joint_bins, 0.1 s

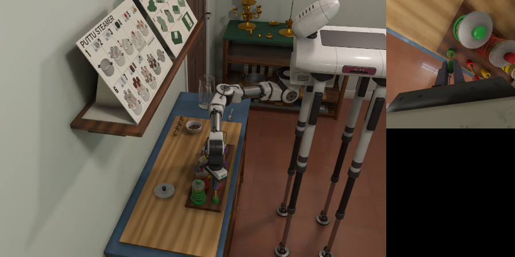R joints -25 99 -99 76 102 -84 55, 523 540 920, -1 0 -100, 70 -71 0, 13. Torso joints 647. Base. Camera 353 1681 2113, 18 -78 -60, -98 -21 -2

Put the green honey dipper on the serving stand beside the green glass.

128 128 128 128 128 128 128 19 128 128 128 128
